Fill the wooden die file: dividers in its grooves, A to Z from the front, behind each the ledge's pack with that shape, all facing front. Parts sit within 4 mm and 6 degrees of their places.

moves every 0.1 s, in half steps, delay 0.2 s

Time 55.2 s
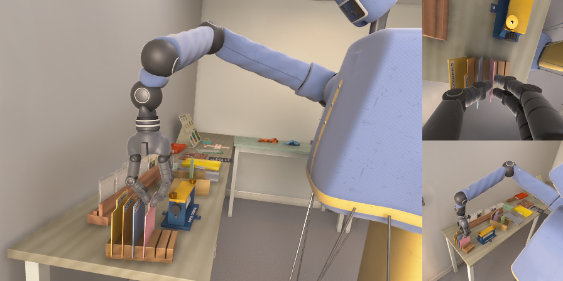C510 R468569402510600500600490500000t500489676i515510678m485510678e496442498

Ri500492497
R502494498
R502472498
R502442500
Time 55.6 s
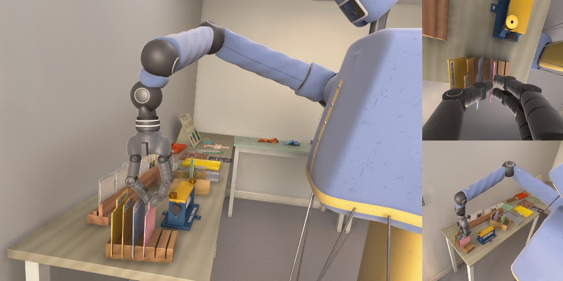C510 R468568402510600500600490500000t500490676i515510678m485509678e496442498

R502406500
R502380500e530426501
R502370498
R504372500e538420497
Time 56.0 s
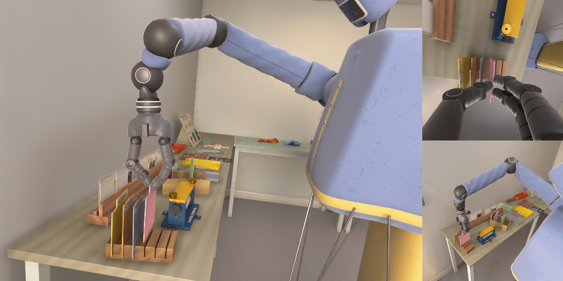C510 R468547402509600500600491500000t500490676i515510678m485509678e500431500

R504388512e546408501
R505408530500498500500e544418515
R505444564500496500500e531452553
R508476594498496498500e522482588
